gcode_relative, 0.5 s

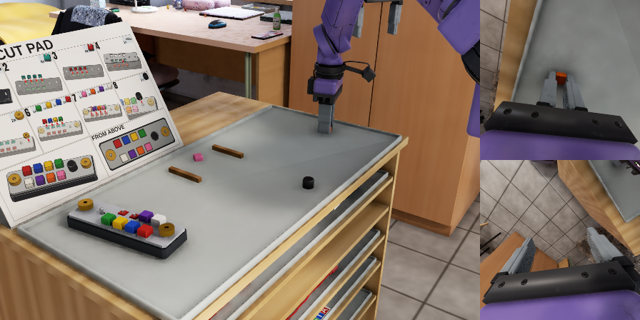R 500 -240 208, 0 0 -100, 50 87 0, 94. L 490 -14 20, 0 0 -100, -33 94 0, 17. Base. Camera -89 970 469, 59 -68 -43, -76 -65 -1

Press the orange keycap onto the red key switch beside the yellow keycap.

T2 G91 G1 X0.8 Y46.7 Z60.6 A0.0 B0.3 C-0.7 S0.3
